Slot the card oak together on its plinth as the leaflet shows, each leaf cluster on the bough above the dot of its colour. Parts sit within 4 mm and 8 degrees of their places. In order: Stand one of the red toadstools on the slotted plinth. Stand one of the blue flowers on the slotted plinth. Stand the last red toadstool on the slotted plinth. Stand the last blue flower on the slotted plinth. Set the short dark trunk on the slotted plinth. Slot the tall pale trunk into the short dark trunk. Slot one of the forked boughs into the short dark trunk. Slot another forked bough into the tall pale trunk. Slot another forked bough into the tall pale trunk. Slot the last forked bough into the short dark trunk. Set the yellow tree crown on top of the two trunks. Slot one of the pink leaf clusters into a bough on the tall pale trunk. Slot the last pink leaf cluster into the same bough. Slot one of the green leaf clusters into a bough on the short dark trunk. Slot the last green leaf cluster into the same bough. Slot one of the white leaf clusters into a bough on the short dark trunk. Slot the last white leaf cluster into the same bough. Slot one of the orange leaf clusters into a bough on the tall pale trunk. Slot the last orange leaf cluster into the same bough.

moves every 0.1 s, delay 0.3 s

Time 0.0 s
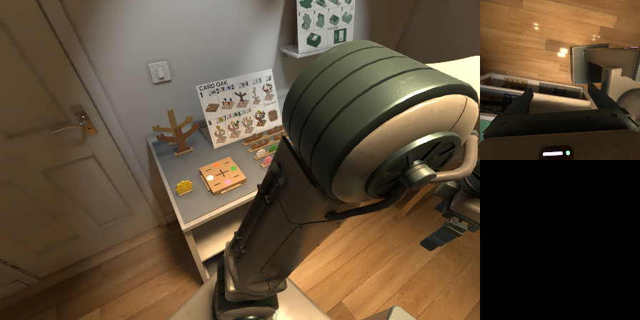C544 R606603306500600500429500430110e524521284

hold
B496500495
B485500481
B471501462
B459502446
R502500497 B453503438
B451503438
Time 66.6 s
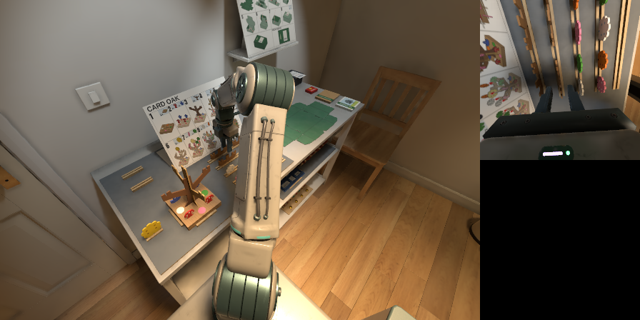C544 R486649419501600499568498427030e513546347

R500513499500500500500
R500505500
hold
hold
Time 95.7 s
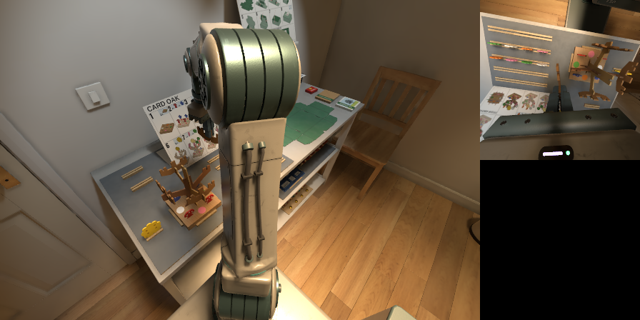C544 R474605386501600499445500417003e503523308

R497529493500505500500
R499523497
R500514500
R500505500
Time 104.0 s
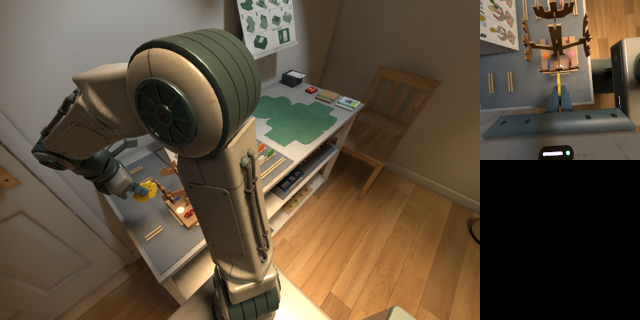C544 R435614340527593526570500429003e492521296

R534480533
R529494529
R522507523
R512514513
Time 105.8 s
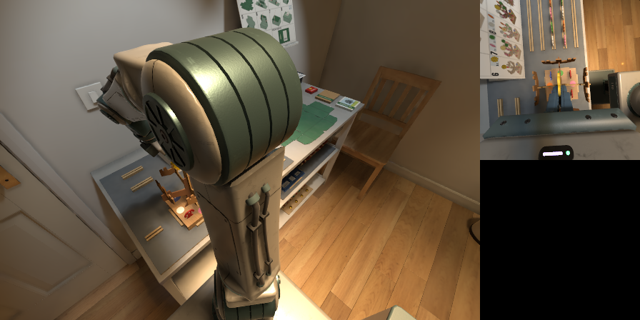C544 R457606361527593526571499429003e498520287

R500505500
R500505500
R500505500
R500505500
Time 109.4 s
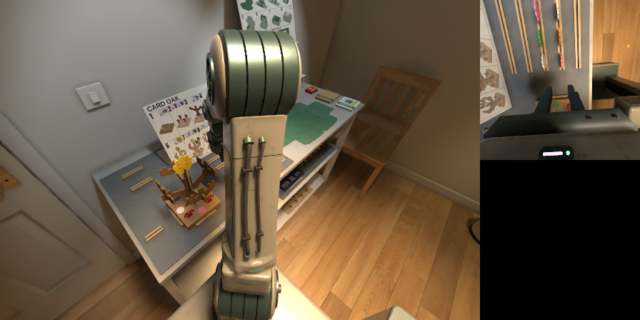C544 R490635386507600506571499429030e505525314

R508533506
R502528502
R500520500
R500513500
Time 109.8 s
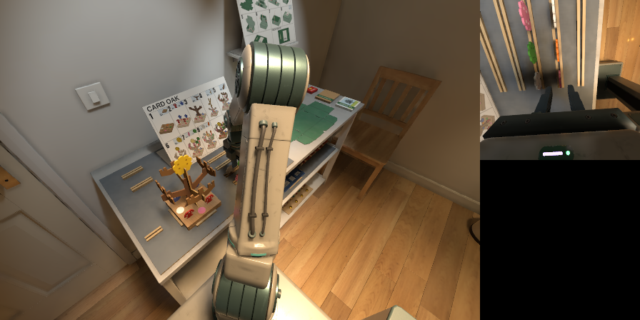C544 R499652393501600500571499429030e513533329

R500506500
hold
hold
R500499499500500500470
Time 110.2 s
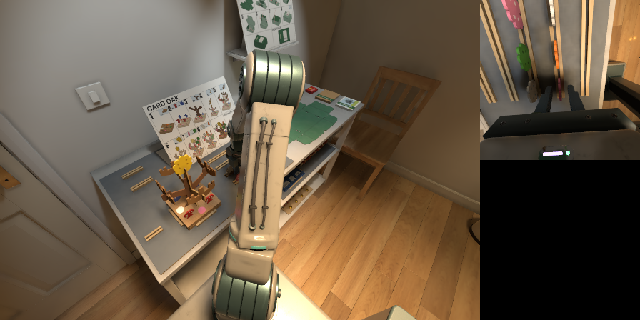C544 R500661393501600500571499429030e514537336

hold
R500500500
hold
R500496500
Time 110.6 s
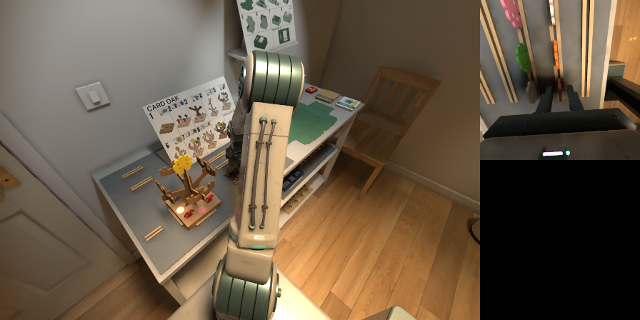C544 R500661393501600500571499429013e514537336

R500487500
R499476500500502500500
R498464498500507500500
R497458495500512500500
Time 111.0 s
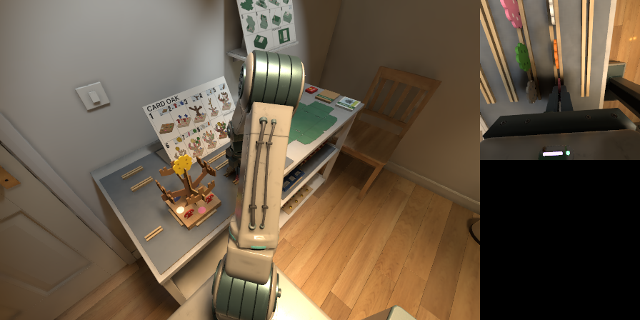C544 R500661393501600500571499429003e514537335

R495458492500516500500
R492462489500518500500
R490465486499518500500
R488467483499519501500
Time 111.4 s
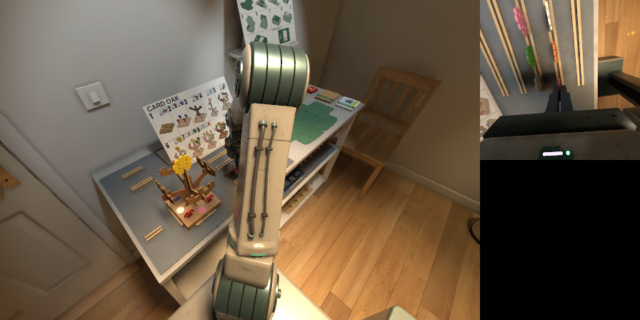C544 R499647392501600500563500423003e512531326

R487469481500519501500
R486471479500518500500
R485472478499518500500
R484474478499519500500
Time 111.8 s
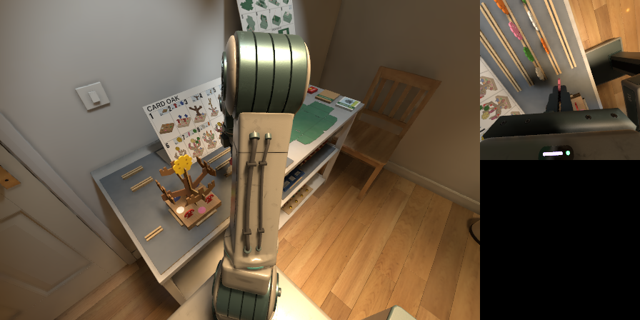C544 R495631386501600500540500408003e508525313

R483475476499519500500
R482475475499519500500
R482476475500519500500
R482478474500519500500
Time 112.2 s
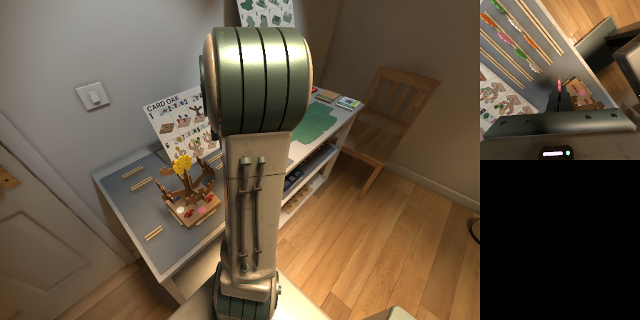C544 R489619377501600500512500401003e504521299

R481479473499518501500
R481481473499518501500
R480483472499519500500
R479487470499519500500
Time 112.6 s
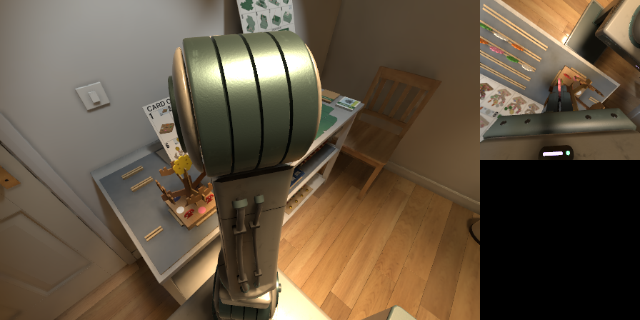C544 R481608366501600500483500401003e501519285

R479493469500519500500
R480502471500518500500e494503476
R481515474499518500500
R485525480499517501500
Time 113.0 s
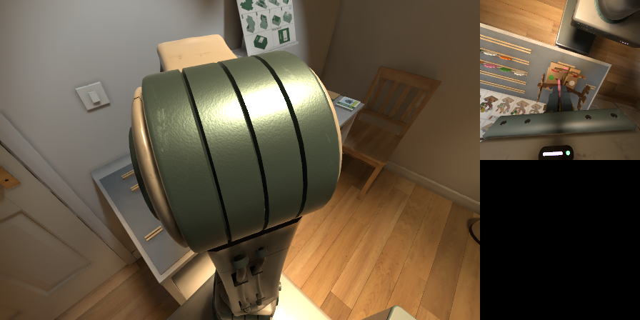C544 R473601353500600499456500410003e500520273

R491531488500512501500
R496530494500507500500
R499524498500503500500
R500515500
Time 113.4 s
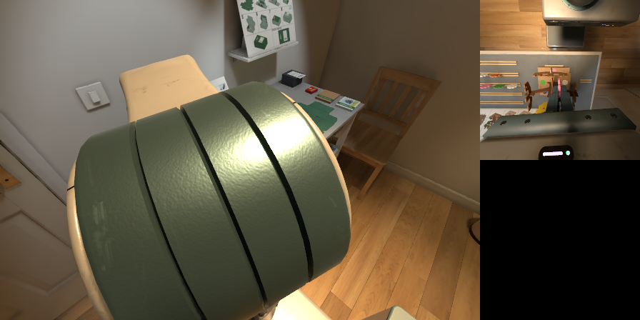C544 R465606342500600499434500425003e498521266

R500506500
R500502500
hold
hold
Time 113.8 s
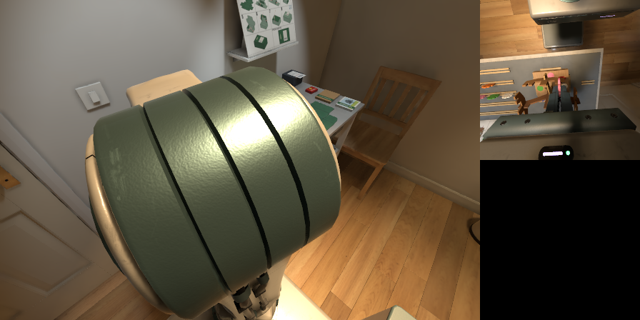C544 R464616340500600499429500429003e498520269

hold
R501502500
R501504500500501499500
R500504500
R500504500500500500500
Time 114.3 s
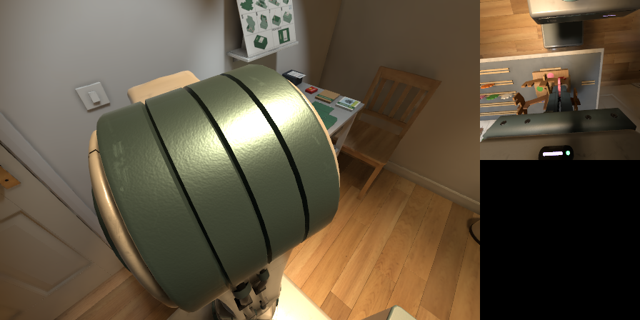C544 R464617340500600499429500429003e498520270

R500504500
R500505500
R500505500
R500504500
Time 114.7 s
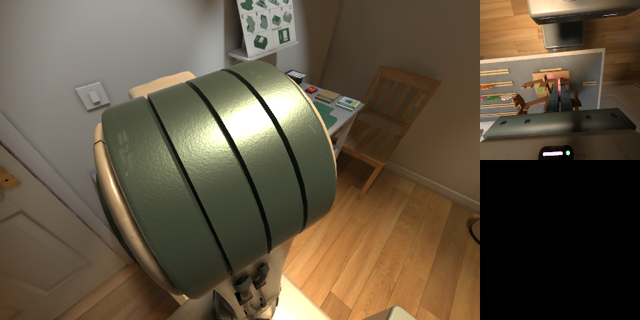C544 R464619340501600500429500430003e498520271

R500504500
R500505500
R500505500
R500504500
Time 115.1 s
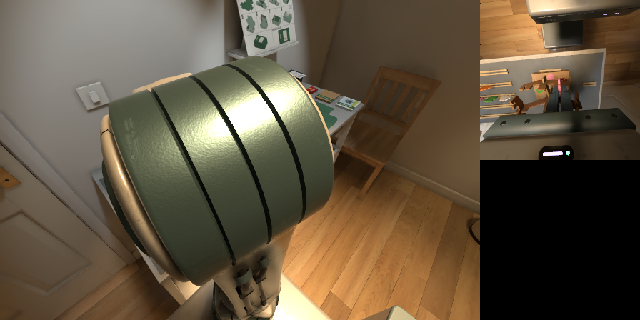C544 R464621340501600500429500430003e498520272

R500504500
R501504500
hold
hold
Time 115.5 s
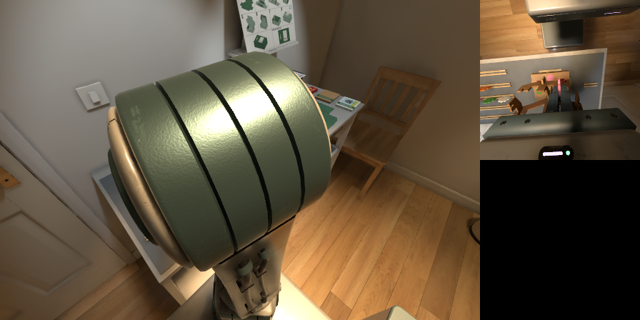C544 R464623340501600500429500430003e498520273

R500500500
hold
R500500500500500500523
hold
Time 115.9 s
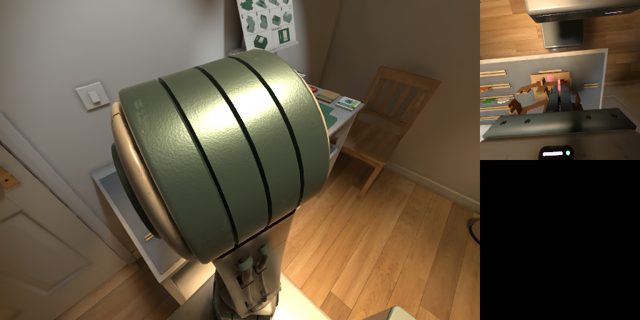C544 R464624340501600500429500430003e499520274

hold
hold
R500496500
R500486500
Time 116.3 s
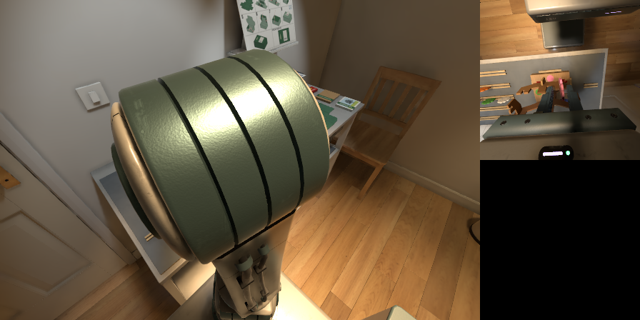C544 R464624340501600500429500430026e498520274

R501474501500499500500
R503462505500497500500
R507458513500493500504
R514463525500488500500
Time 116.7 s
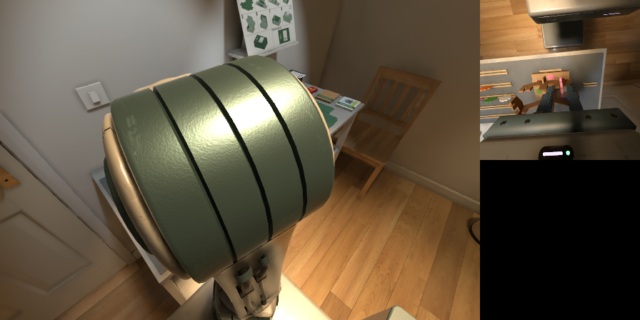C544 R464620340501600500429500430026e499520272

R520474535499484500500
R524487541499481499500
R525497543500481499500
R525503543501481500500
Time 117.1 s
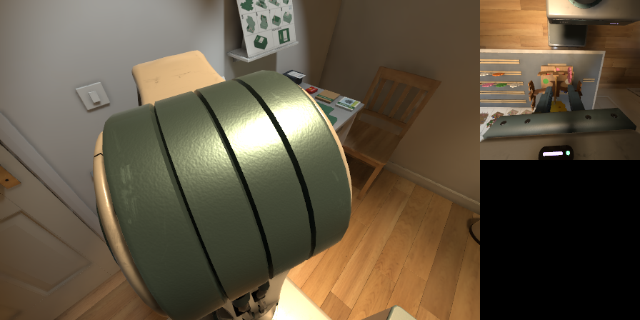C544 R468604348500600500439500421030e499520269

R525508542501481500500
R525511541500481500500
R524513541500481500500
R524515541501481500500
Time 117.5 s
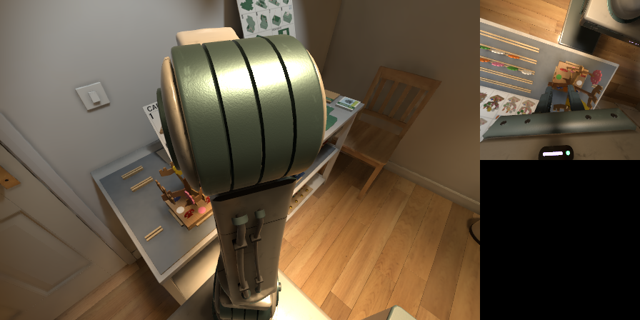C544 R479602366500600500464500407030e501519283

R524517541501481500500e512508540
R523518540501481500500
R523520540501481500500
R522521538501481500500
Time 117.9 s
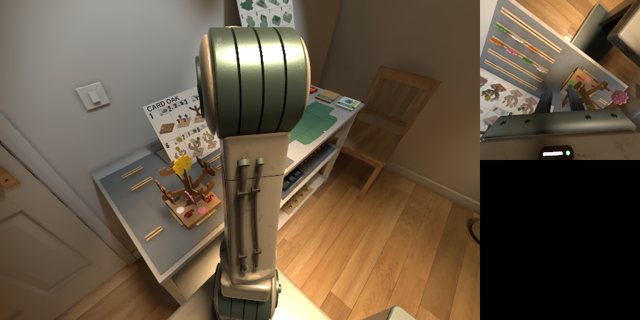C544 R489609384501600499492499400030e504521300

R522522538500481500500
R522524537500481499500
R521526536501481500500
R520528535501481500500
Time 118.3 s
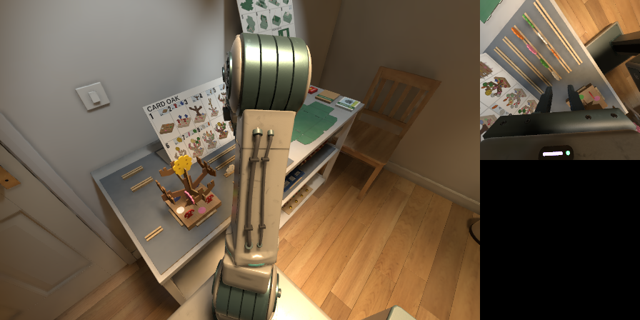C544 R499617401500600499521499402030e510527318

R519532532501481500500
R516537529501481500500
R513540524501482500500
R510544518501485500500
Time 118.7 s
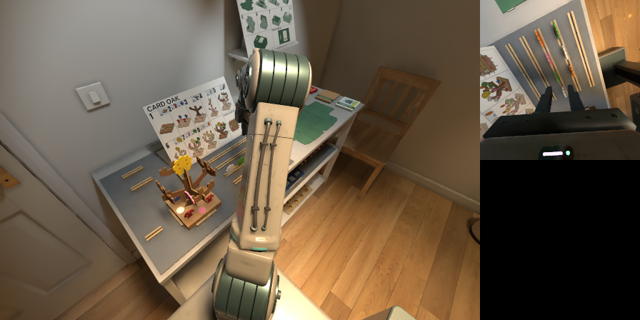C544 R508629417501600499548499412030e516536334

R506545511501490500500
R503541505500495500500
R501533501500498500500
R500524500
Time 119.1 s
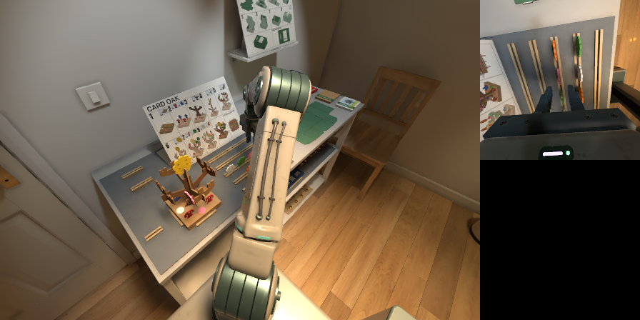C544 R513645426500600500567500426030e522548347

R499515500
R499507500
hold
hold
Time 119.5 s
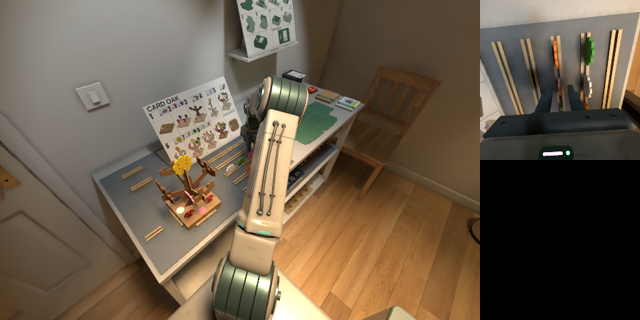C544 R514661427500600499570499429030e523555353

hold
hold
R500500500500500500470
hold
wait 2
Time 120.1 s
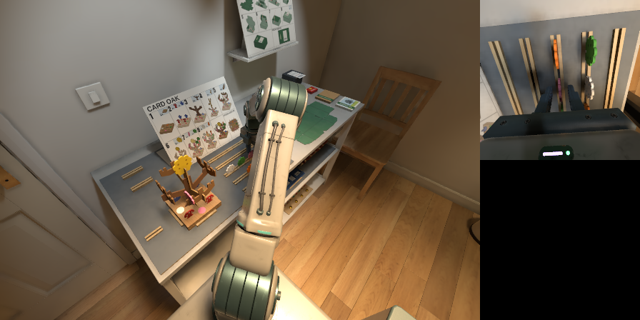C544 R514662427500600500570500429030e523556354

R500496500
R500486499
R499474498500502500500
R498462496500506500500
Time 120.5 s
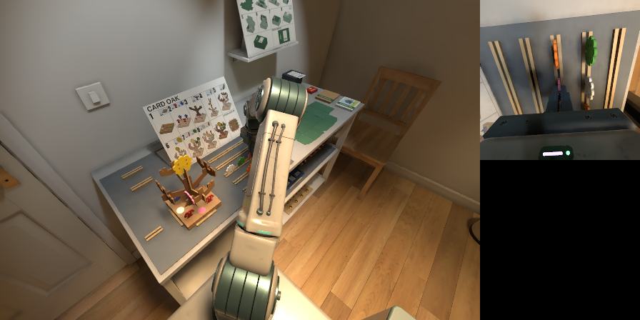C544 R514662427500600500570500429003e523556354

R496455493500510500500
R493455487500515500500
R491459482500518500500
R489463478500519500500
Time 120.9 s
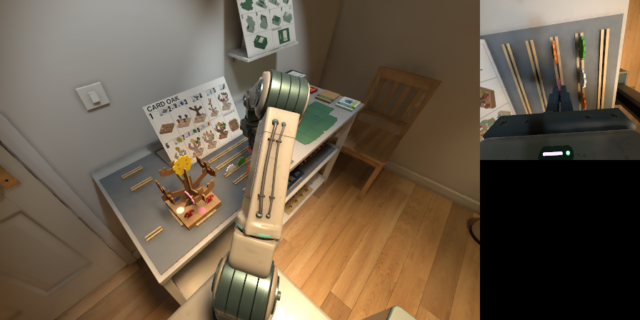C544 R513649426500600500566500425003e522551349

R487466474499519500500
R486468471499519500500
R485470470499519500500
R484472469499519500500
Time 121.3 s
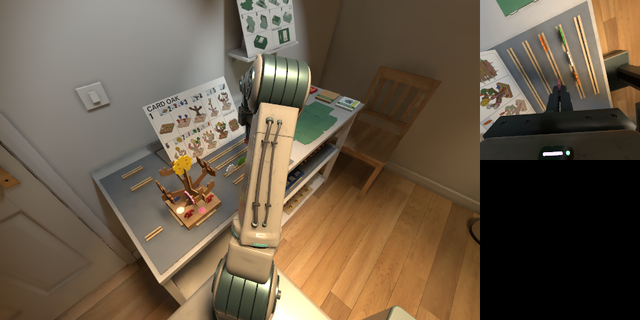C544 R509631418500600501544500410003e517539338

R484474468499519500500
R483475466499519501500
R482476466500519501500
R482477466500519500500
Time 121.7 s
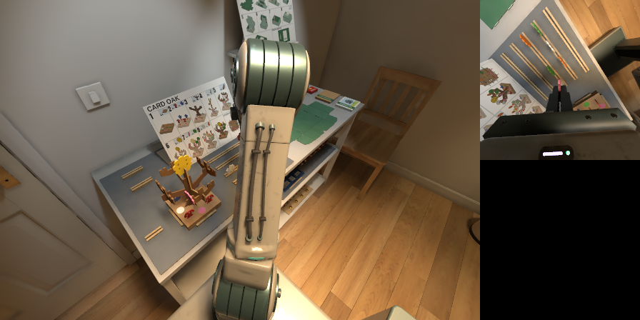C544 R503619404501600500516500401003e512530324

R482478465499519500500
R482480464499519500500
R482482463499519500500
R481484463499519501500
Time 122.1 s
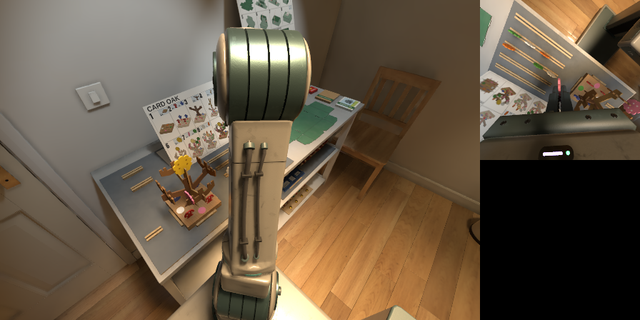C544 R496609392500600500491500400003e506523308

R481488462499519501500
R480494461499519500500
R480502462500519500500
R482514465500518500500
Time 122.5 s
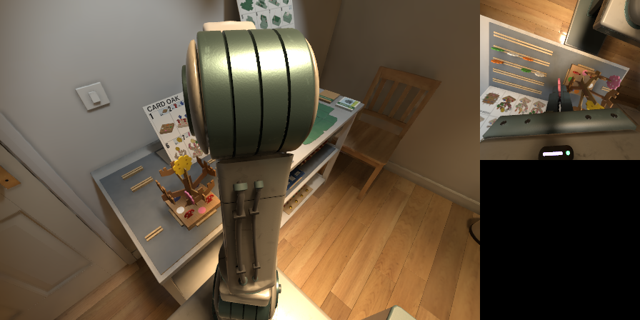C544 R487601373500600500459500409003e503520292

R486525472499516500500e494501482
R491531483499511500500
R496530492500507501500
R499524497
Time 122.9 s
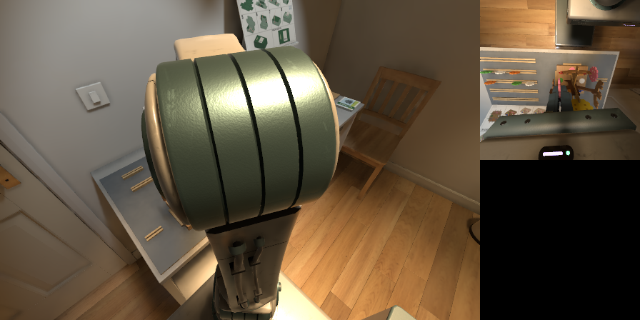C544 R479604358500600500436500423003e501519277

R500516499
hold
R500502500
hold
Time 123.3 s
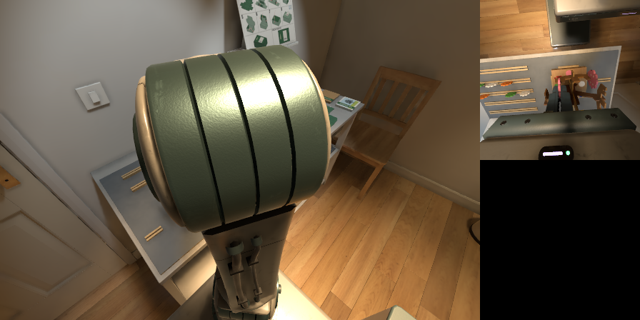C544 R478616354499600500429499430003e500519277

hold
hold
R500501500500500499500
R500503500
R500505501
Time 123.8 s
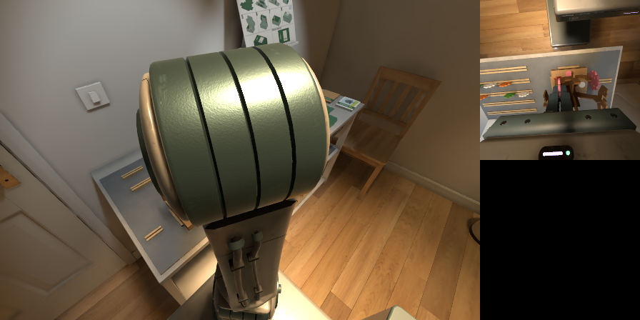C544 R478617354499600500429499429003e500519278

R500505501
R500505500
R500505500
R501505500
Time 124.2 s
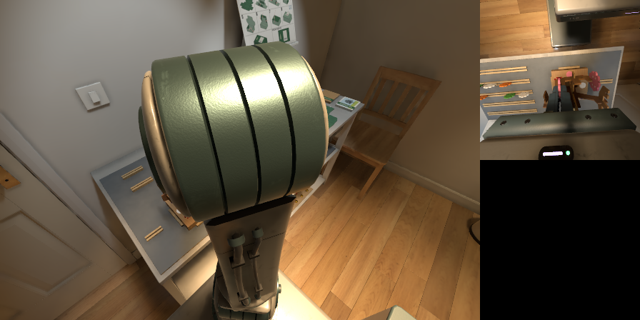C544 R478618354500600500429500429003e500519279

R501505500
R501505500
R500505501
R500505501
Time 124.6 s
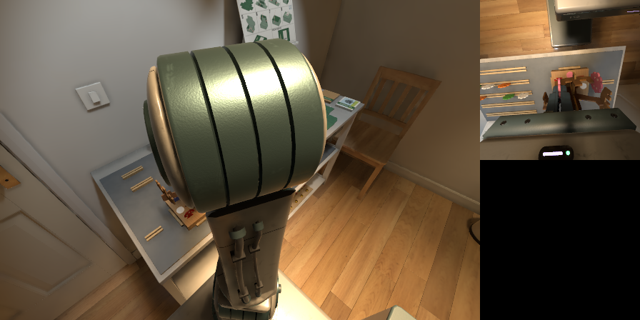C544 R478620354500600500429500429003e500519280

R501505500
R501505500
R500504501
hold
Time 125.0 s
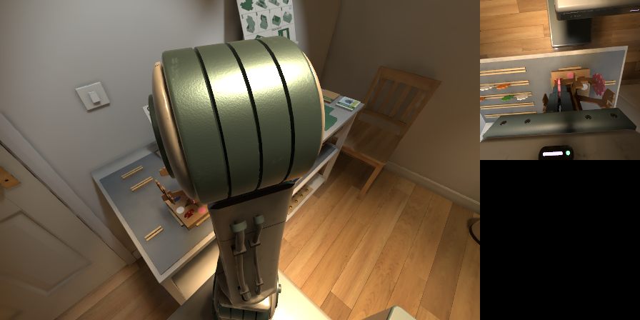C544 R478622354500600500429500429003e500519282

R500501500
hold
hold
hold
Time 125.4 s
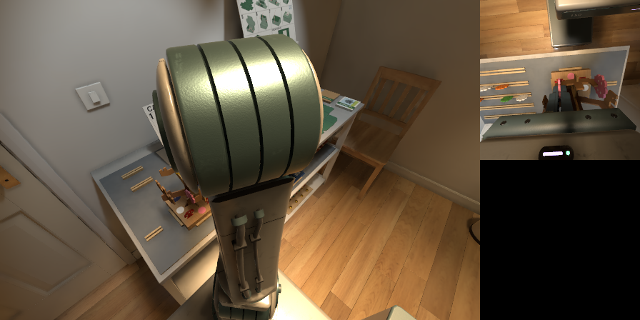C544 R478624355500600500429500429003e500519283

R500500499499500500523
hold
hold
hold
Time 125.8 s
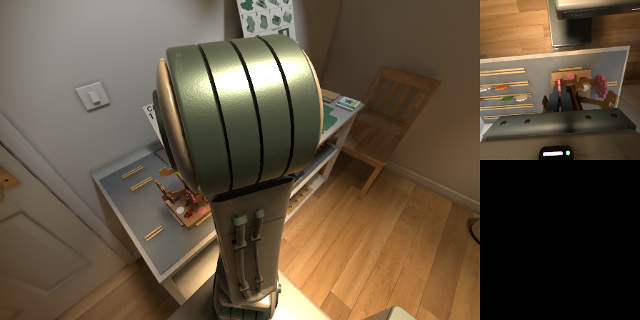C544 R478624355500600500429500429003e500519283

R500496501
R500487501
R500475501501499500500
R501463503500496500500
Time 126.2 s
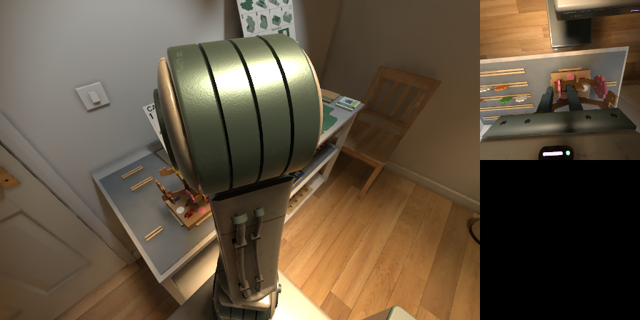C544 R478624354500600499429499429026e501519283

R503458507500492499504
R507463516500487500500
R510473524500483500500
R512485530499481500500
